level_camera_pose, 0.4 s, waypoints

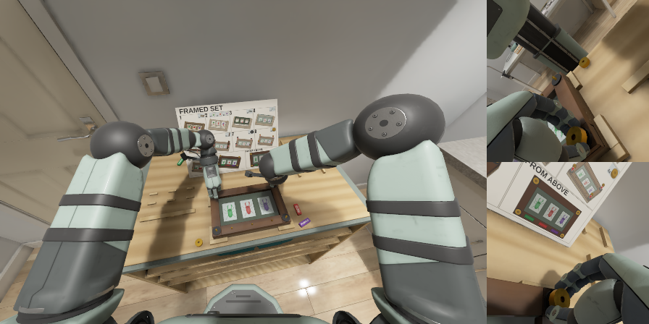R 122 535 381, 0 100 -1, 43 1 90, 17, tips 13 24 104, 20 53 106, 5 54 105, -8 35 48. L -116 534 336, 0 100 -1, -30 1 95, 17, tips 13 -25 104, 20 -54 105, 5 -56 105, -9 -36 48. Base. Head 0 47. Camera 1449, 0 74 68, 100 0 0
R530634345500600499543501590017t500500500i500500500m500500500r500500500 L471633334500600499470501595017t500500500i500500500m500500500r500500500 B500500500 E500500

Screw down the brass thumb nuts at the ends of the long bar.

R530634345500600499585501552002t503520493i498489496m500491496r500501499 L471633334499600499523501597002t499490497i499506498m500508497r500500499
